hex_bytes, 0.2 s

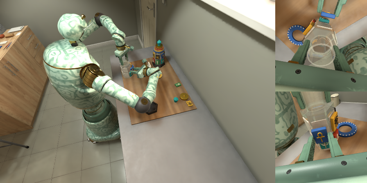R -107 678 761, -79 29 53, 56 0 83, 31. L -171 618 806, 0 100 1, -57 0 -82, 52. Base. Camera 787, -8 78 62, 99 11 0

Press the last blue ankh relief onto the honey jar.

82D80889B7F08277FCFFB8008008008008008009F4800800800
